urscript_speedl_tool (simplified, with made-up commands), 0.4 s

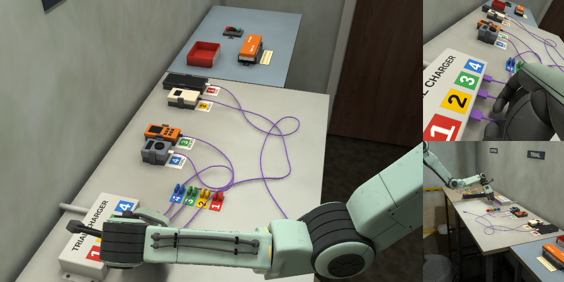R -162 745 561, -26 96 11, 39 0 92, 9, tips 22 37 129, 24 76 130, 8 54 86, -13 48 79. Base. Camera 1620, 0 62 78, 100 -1 0

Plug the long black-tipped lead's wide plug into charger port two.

speedl(in_tool([-0.034, 0.112, -0.059, 0.16, -0.08, -0.73]), a=5)
rq_move(238)
set_thumb([-0.001, 0.002, -0.002])
set_index([0.000, 0.000, 0.000])
set_middle([0.000, -0.003, 0.005])
set_ring([0.000, 0.000, 0.000])
set_base([0.000, 0.000, 0.000])
